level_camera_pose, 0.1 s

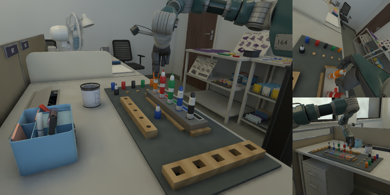R 47 171 736, -1 100 0, 4 1 100, 33, tips 15 23 124, 24 71 125, 6 71 125, -10 40 66, -21 39 59. Base. Camera 304, 1 36 93, 100 -3 0
R512543434499600500504501600033t500500500i500500500m500500500r500500500l500500500 B500500500

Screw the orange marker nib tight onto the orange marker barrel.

R512543434500600500456500590033m501500500r500500499
